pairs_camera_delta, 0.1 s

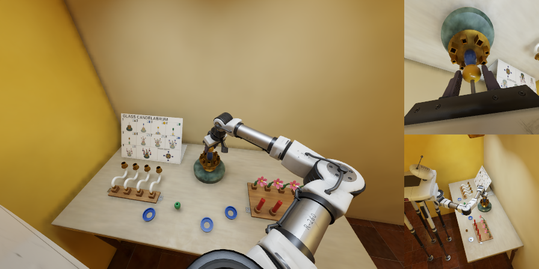R 45 76 735, -19 57 80, -82 35 -45, 46. Base. Camera 1483, 0 -79 -62

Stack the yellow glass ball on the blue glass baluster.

grip=+6 | base forward=+0 left=+0 turn_left=+0.0
